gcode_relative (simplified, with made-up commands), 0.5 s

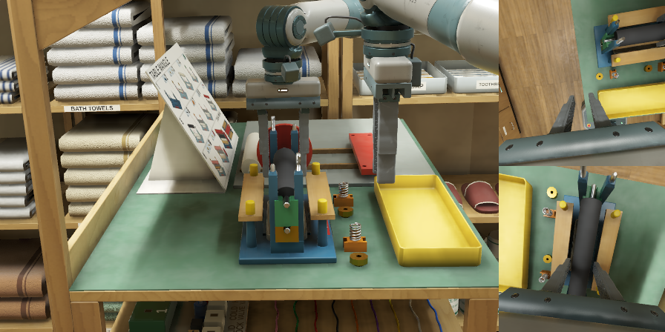R 709 -15 108, 0 0 -100, 100 7 0, 56. L 553 233 188, 0 0 -100, 6 -100 0, 34. Base. Camera 639 1187 504, 11 -95 -31, -99 -10 -4

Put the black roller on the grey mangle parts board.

T1 G91 G1 X0.1 Y-0.2 Z-2.1 A0.0 B0.0 C0.0 S15.6
